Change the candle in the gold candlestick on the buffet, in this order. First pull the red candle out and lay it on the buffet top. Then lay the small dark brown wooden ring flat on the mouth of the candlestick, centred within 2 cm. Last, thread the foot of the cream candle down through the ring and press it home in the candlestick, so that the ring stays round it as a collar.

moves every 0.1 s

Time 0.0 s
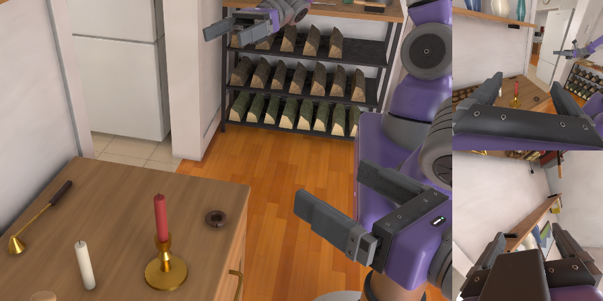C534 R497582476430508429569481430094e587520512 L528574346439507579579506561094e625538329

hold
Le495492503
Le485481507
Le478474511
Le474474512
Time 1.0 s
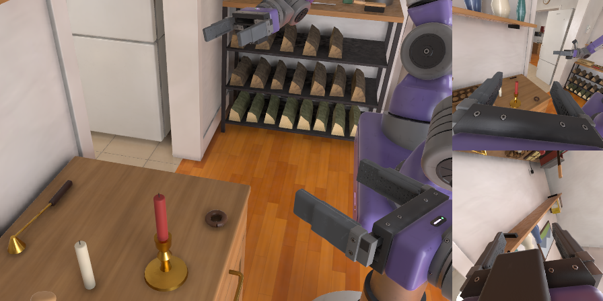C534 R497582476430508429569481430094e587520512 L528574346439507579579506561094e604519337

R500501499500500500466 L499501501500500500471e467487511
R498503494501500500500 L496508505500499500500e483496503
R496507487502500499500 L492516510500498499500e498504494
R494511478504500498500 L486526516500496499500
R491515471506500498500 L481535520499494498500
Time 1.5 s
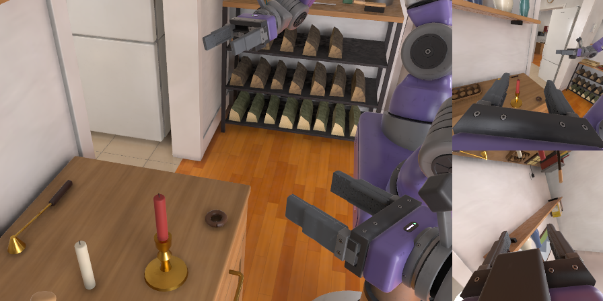C534 R495586469430512430569483429067e585521511 L523583351435508576576505564065e596518337

R490518466506499498500 L479541523498494498500
R489520464506499497500 L478542524498494498500
R489520463507500497500 L478542524499493497500
R489520463507499497500 L478543524499493497500
R489520463507499497500 L478543524498493497500
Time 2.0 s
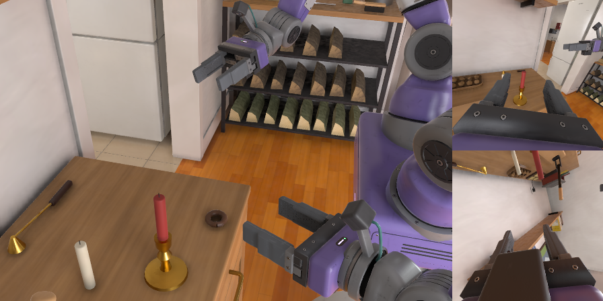C534 R489596449432524430569489429060e574524509 L511605364428511568569504573065e600537318

R488520463507500498500 L478542524498493497500e494558465
R489520463507500498500 L478542524498493497500e494569468
R489520464506499497500 L478543524498493497500e496581473
R489520464506499497500 L478543524499493497500e490583482
R489519464507499497500 L479542525499494497500e470560490
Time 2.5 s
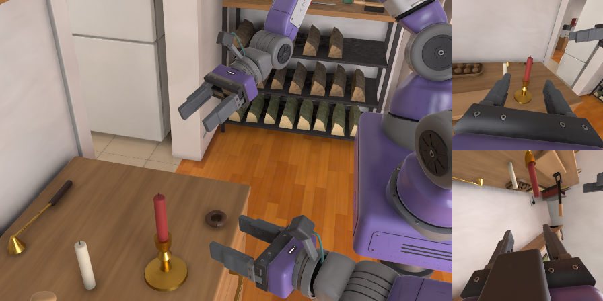C534 R484607429435535433570494429060e560528500 L499628378421515559560501580065e596576302

R489519464507499497500 L479542525499494497500
R488520464506499497500 L478543523499493497500
R489518467506499498500 L479542522499493497500
R491516471506499498500 L481538520498493498500
R494512478504499498500 L486530516498495498500
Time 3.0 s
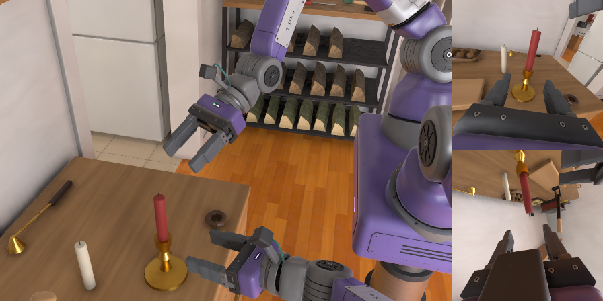C534 R479617411438546436571499430060e549531483 L488649390415520549550500587065e571599304

R496508485502500499500 L490520512499497498500
R498504493501500500500 L495510506500498499500
R500501497501500500500
hold
L500500500
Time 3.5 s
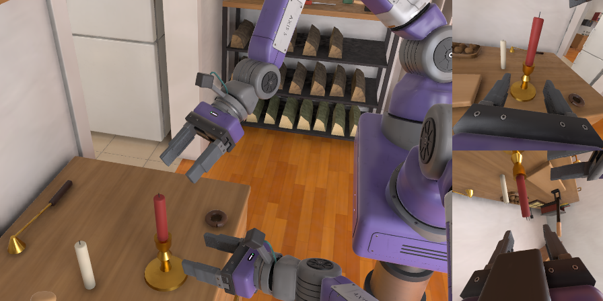C534 R478618408438547437571500430060e547532479 L487653392414521547548500588065e566604306

R499501500500500500482 L498501501500500500483
R497507498 L492507504
R494515495 L486515508
R491523491 L478523513e476517514
R488527489 L473526516e460509520
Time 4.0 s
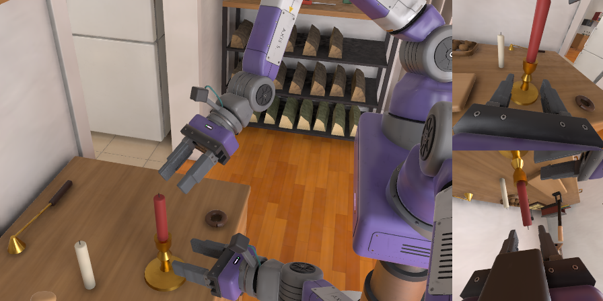C534 R475625405438547437572500430042e542536476 L479660396414520547548500588048e560609310

R488525488 L472521516e455501522
R488521489 L475515514e460497521
R489514489 L479509512e468496519
R491510490 L482506510e475496516
R495506494 L488503506e485497510
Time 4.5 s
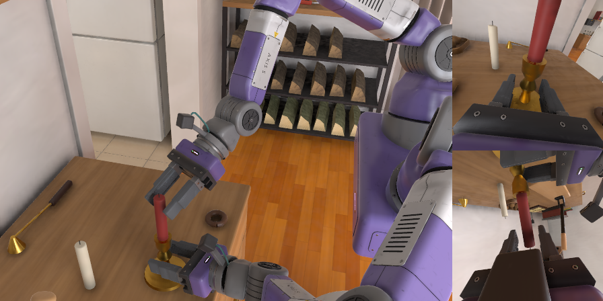C534 R469634400438547437571500430042e536546470 L467667403414521547548500588048e541609320

hold
L500500500
hold
R499500500500500500460 L500500500500500500460
R499500500500500500460 L500500500500500500460
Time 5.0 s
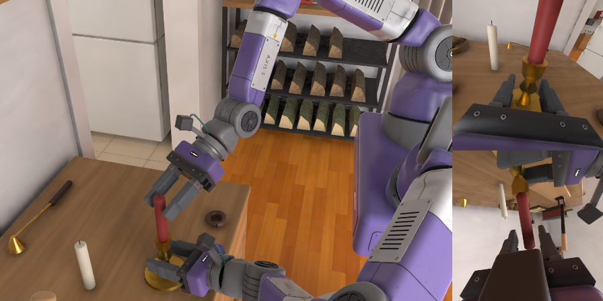C534 R469635399438547437571500430042e535547469 L467667403414521547548500588048e539609321

R500500500500500500460 L500500500500500500460
L500500500500500500460
R500500500500500500466 L500500500500500500468
hold
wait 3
R500497500
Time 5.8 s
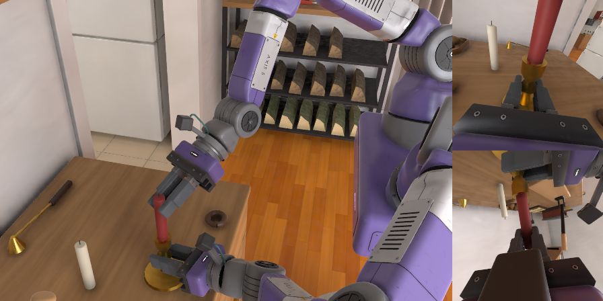C534 R469635399438547437571500430019e535547469 L467667403414521547548500588026e539609321

R500494500
R500488500
R500484500
R500483500
R500484500
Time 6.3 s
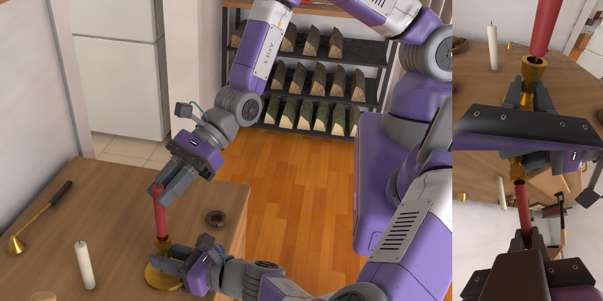C534 R469628400438547437571500430019e538542470 L467667403414521547548500588026e539609321

R500490500
R500495500
hold
hold
R499495503504498503500
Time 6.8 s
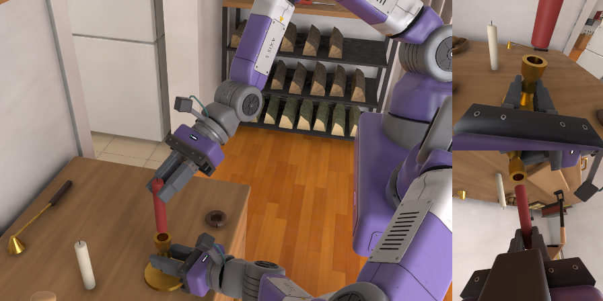C534 R469625400438547437572501430019e539540471 L467667403414521547548500588026e539609321

R497492508510496506500
R496498513518493510500
R495507517523490513500
R494512519526488513500e503496486
R493514519526488512500
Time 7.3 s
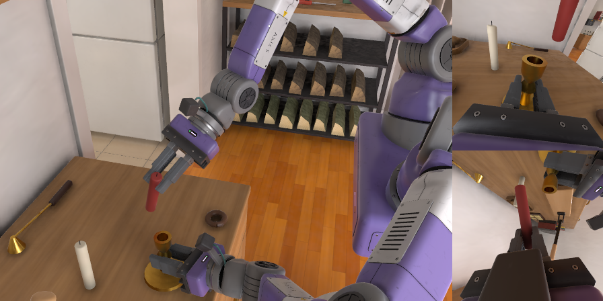C534 R466627408437556446578540451019e542536466 L467667403414521547548500588026e539609321

R494515519526487512500
R494514519526486511500
R494514519526485510500
R495515520525484509500
R495515520525484508500
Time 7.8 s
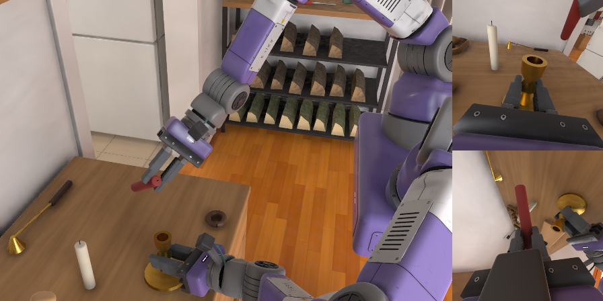C534 R463635418438566458574568499019e542536457 L467667403414521547548500588026e539609321

R495515520525484508500
R495514519525482507500
R494515519524481506500
R494515521524481505500
R495515521524481504500e494508503
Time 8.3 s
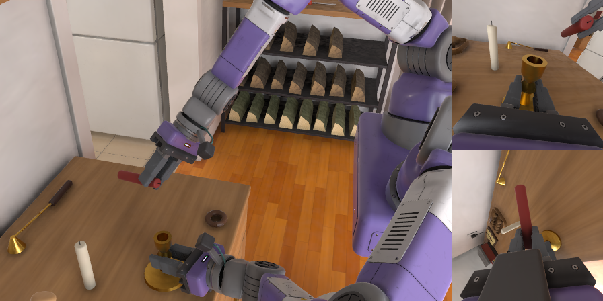C534 R460643429442576469556564553019e541540452 L467667403414521547548500588026e539609321

R495514520523480503500e493508509
R495515520522479502500e492510510
R495515520522478502500e493511501
R495515520522478501500e495512490
R496515519521477500500
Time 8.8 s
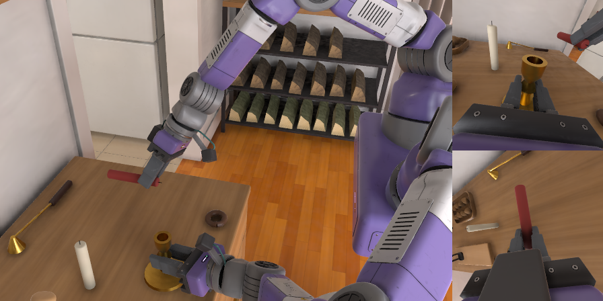C534 R457651439449584480524536590019e537546453 L467667403414521547548500588026e539609321

R496517520520476499500
R495520519520475499500
R496524518519476498500
R497531514515479498500
R499537509511484498500
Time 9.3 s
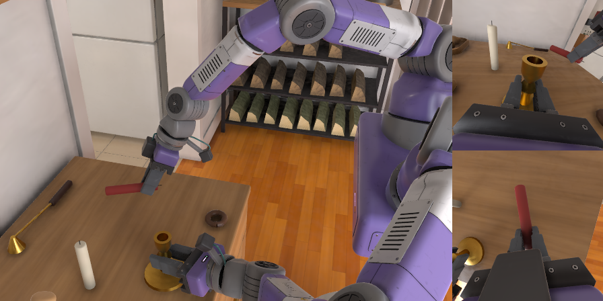C534 R455665448458590489483504598019e533558447 L467667403414521547548500588026e539609321

R500534504506490499500
R500525501503495500500
R500518501
R500515500
R500509500500500500500
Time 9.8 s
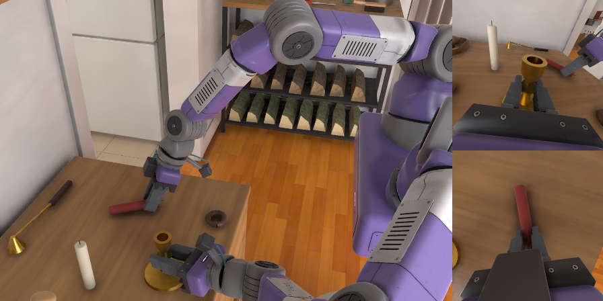C534 R455677449459591490476500597019e529568449 L467667403414521547548500588026e539609321

hold
R500500500
hold
R500500500500500500540
hold
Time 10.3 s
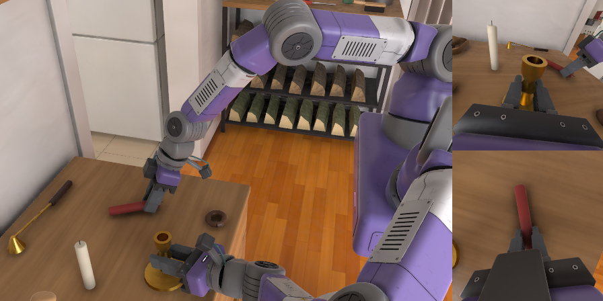C534 R455677449459591490476500597019e529569449 L467667403414521547548500588026e539609321

hold
hold
hold
hold
hold
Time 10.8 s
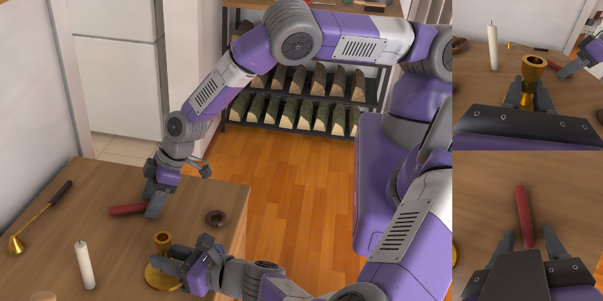C534 R455677449459591490476500597059e529569449 L467667403414521547548500588026e539609321

hold
R500498500
R501490500
R505480499
R517474496500498499500e510468496
R531474494500496498500e513459504
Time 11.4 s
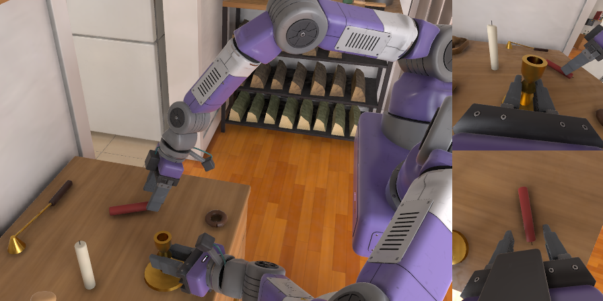C534 R458670448460591489475500597059e531561449 L467667403414521547548500588026e539609321

R542480493501495498500e513458516
R548488492501495498500e512463528
R551493490500495498500
R552493490500495497500
R549492491501494498500
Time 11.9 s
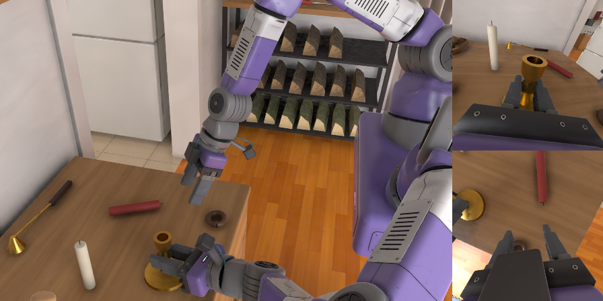C534 R483662444464592487467500594059e538542465 L467667403414520547548500588026e539609321

R545493491501494498500e510487532
R535495493500496498500e508492522
R524496496
R512498498500499499500
R504500499
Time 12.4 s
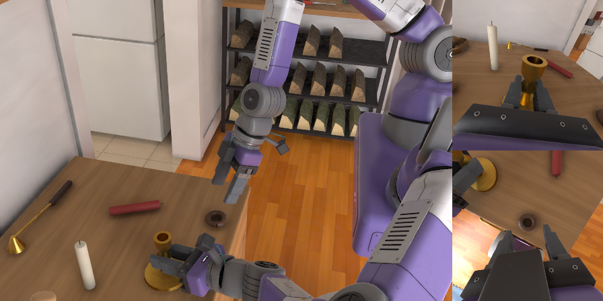C534 R499659441466593486461500592059e541538475 L467667403414520547548500588026e539609321

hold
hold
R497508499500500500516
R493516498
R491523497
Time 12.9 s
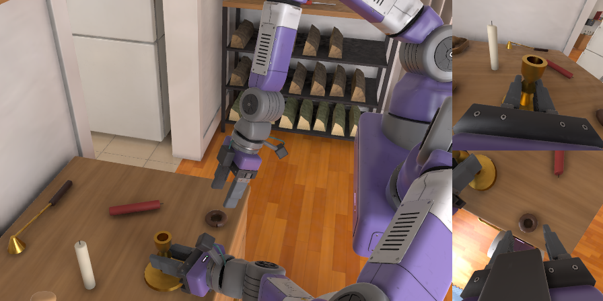C534 R498663441467593486460500592059e539541475 L467667403414520547548500588026e539609321

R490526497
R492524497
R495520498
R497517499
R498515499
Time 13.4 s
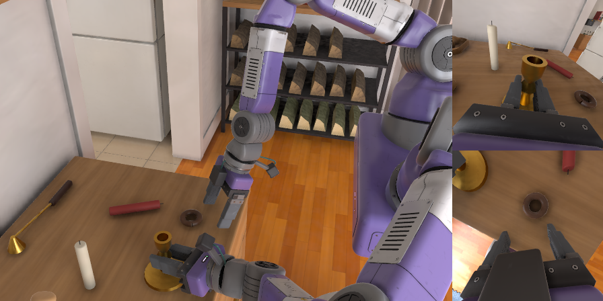C534 R495675439467593486460500592075e533553475 L467667403414521547548500588026e539609321

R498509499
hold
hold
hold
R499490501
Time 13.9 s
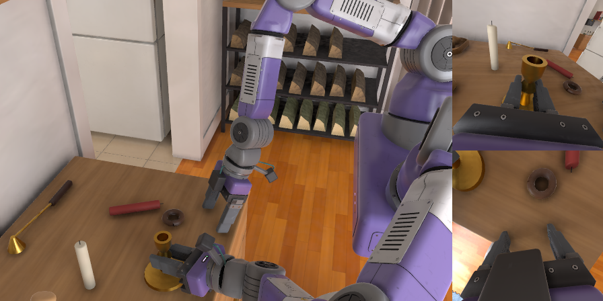C534 R494677439467593486460500592075e532555476 L467667403414520547548500588026e539609321

R497482501500501500500
R485481501500505501500
R471485501499509502500e503490481
R462490501499511503500e500497477
R463495502499511503500
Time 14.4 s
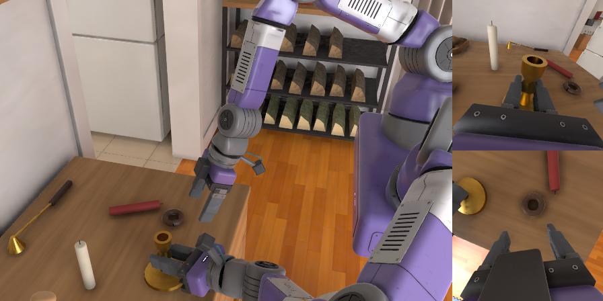C534 R483669440463592489471500596075e534549467 L467667403414520547548500588026e539609321

R471497502499509502500
R479498501500506502500
R489499500
R496500501500501501500
hold
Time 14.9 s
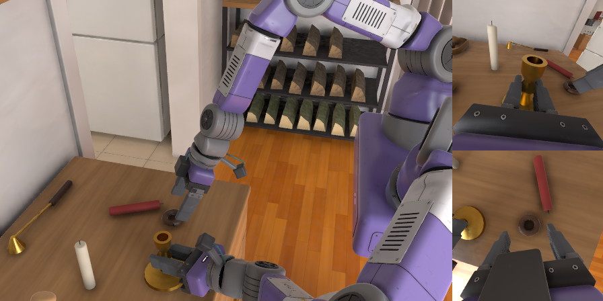C534 R474668440459591492480500598075e534551458 L467667403414520547548500588026e539609321

hold
R495504500500500500500
R490509500500501500500
R490513500
R492515500
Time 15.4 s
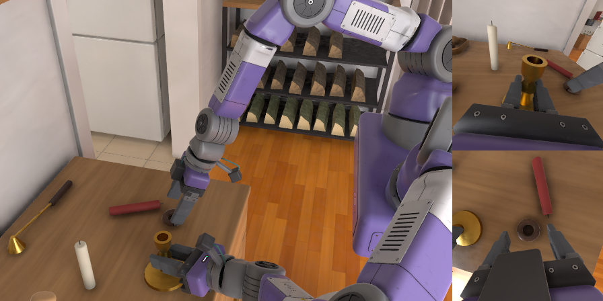C534 R471672440459591492481500598075e533554454 L467667403414520547548500588026e539609321

R495515501500500501500
R497513501
R498507501
hold
hold
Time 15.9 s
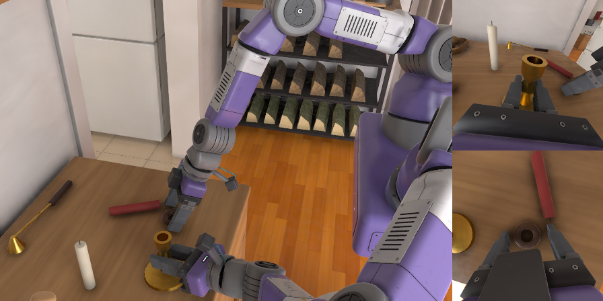C534 R469677440458590492481500598075e530560458 L467667403414520547548500588026e539609321

hold
R500500500500500500460
R500500500500500500460
R500500500500500500460
hold
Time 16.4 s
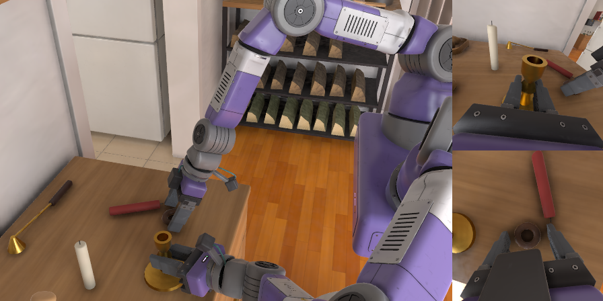C534 R469677440458590492481500598069e530560458 L467667403414520547548500588026e539609321

R500500500500500500460
R500500500500500500460
R500498500500500500490
R500489499500500500490
R500478498500499500490
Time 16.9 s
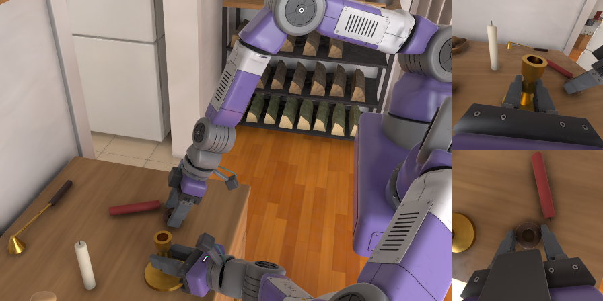C534 R469675440458591492481500598053e531558457 L467667403414520547548500588026e539609321

R500466495500498500500
R500457491500497500500
R499451485500495500500
R500452479501493499500
R499459468501492500500
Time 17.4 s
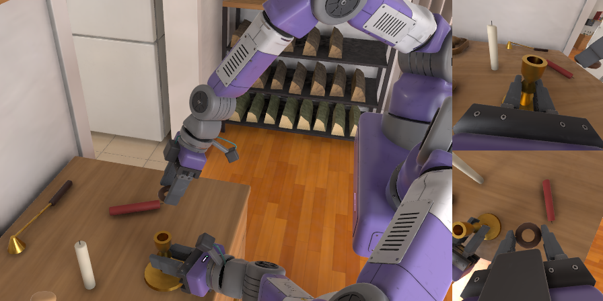C534 R469653434459591489473500596053e544544436 L467667403414520547548500588026e539609321

R499469457500491500500e522494467
R498482449500491500500
R498493446500492500500
R498500451500494500500
R499503458500495500500
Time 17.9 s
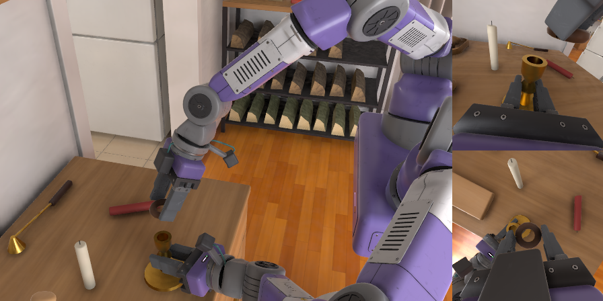C534 R469644408461591483460500591053e552547420 L467667403414520547548500588026e539609321

R499509473500496500500
R500513486
R500510496
hold
hold
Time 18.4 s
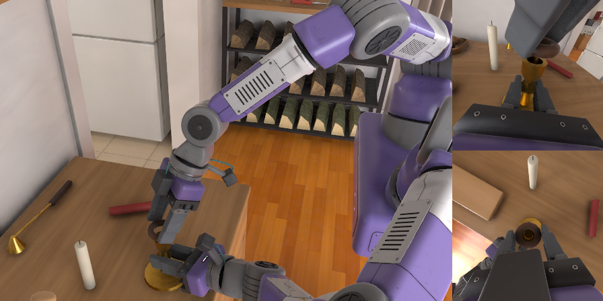C534 R469648400462591482456500590053e552551417 L467667403414520547548500588026e539609321

R500500500
R500501500
R500503500
R500505500
R500506500
R500506500
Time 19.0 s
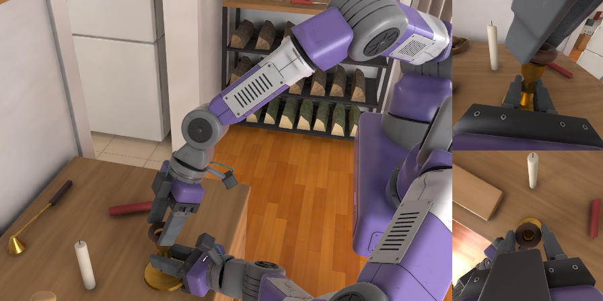C534 R469650400462591482456500590053e551552417 L467667403414520547548500588026e539609321

R500504500
R500502500
hold
R501501500
Re501501498
hold
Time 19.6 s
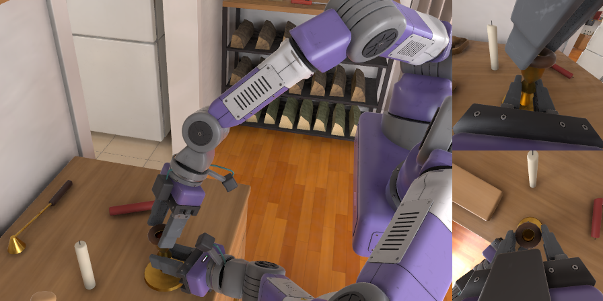C534 R469651400462591482457500590053e551553417 L467667403414521547548500588026e539609321

hold
R500501500500500500517
hold
hold
hold
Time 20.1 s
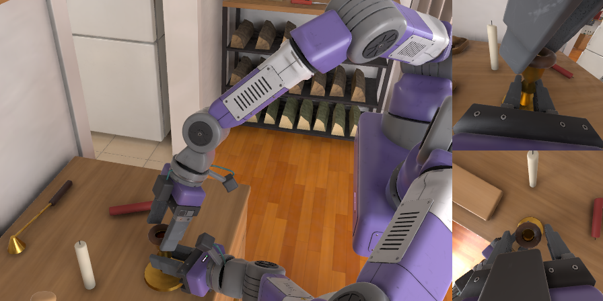C534 R469651400462591482456500590070e551553417 L467667403414521547548500588026e539609321

R500498500
R500489500
R497480500499499501500
R486475497498496503500
R474476495497492506500
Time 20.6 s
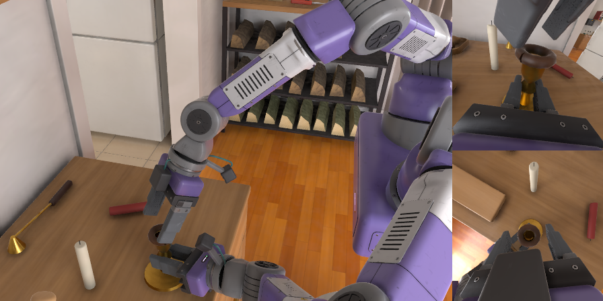C534 R467644400460590479454500589070e552550418 L467667403414521547548500588026e539609321

R465482492495489509500e483505518
R460490491494488510500e477514522
R458494491494488510500
R457494491493488510500
R459494491492488509500
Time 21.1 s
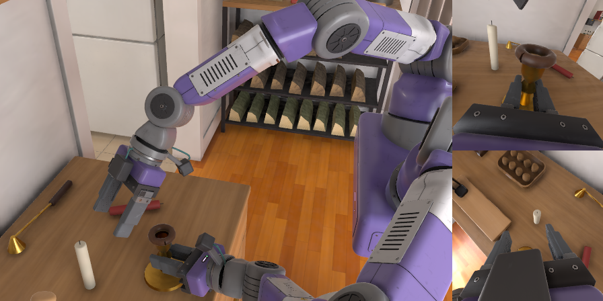C534 R446638394453579461436500577070e540558430 L467667403414521547548500588026e539609321

R462495491492488508500
R470496493494491507500
R480497495495494505500
R490498497
R496500499499499501500
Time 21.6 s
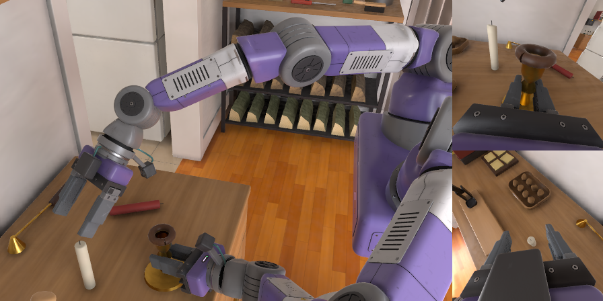C534 R433636391452570447426500567070e531575439 L467667403414521547548500588026e539609321

hold
hold
hold
R500502500
R500505500e500504499 Le499500499
R500509500e500509499 L500499500e498501498
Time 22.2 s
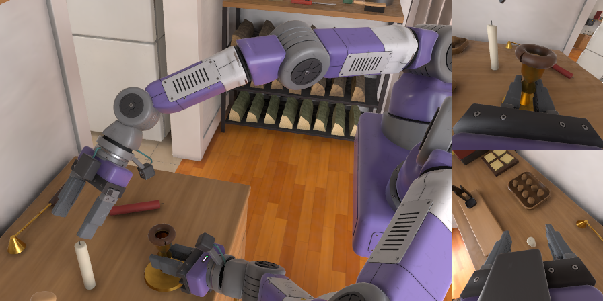C534 R432637391452570447426500567070e531576439 L467667403414521547548500588026e539609320

R501513500e500513500 Le498502497
R500515500e500515500 Le498502497
R500517500e500517500 Le498502497
R500519500e500519500 Le498503497
R500521500e500521500 Le498503497
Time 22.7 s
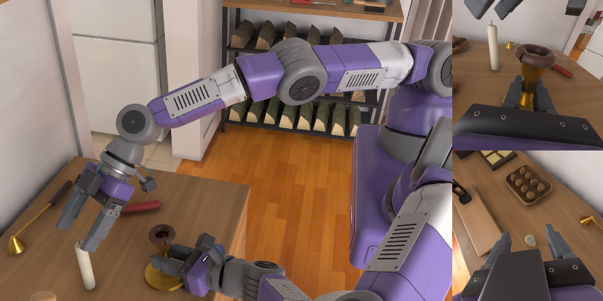C534 R433646391452570447426500567070e531585439 L467667403414521547548500588026e538610319

R500519500e500519500 Le498502497
R500518500e500519500 Le499502498
R500517500e500518500 L500500500e499503498
R500515500e500515500 Le499502499
R500513500e500512500 Le499501499
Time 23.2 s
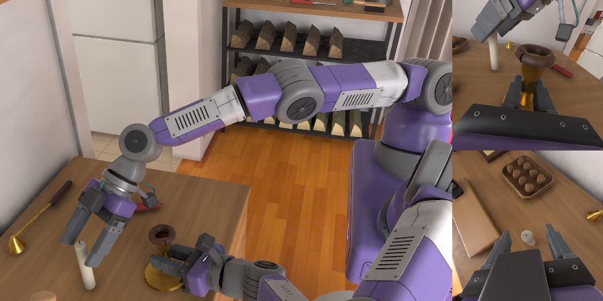C534 R432655391452570447426500567070e531595439 L467667403414521547548500588026e538612318

R500509500e500509500 Le500502500
R500506500e501506500
hold
hold
hold
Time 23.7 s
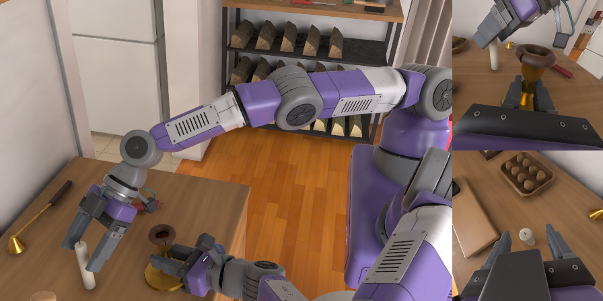C534 R432658391452570447426500567070e531597439 L467667403414521547548500588026e538612317

hold
R500508499500500500476
R499515498
R499518498
R499515499
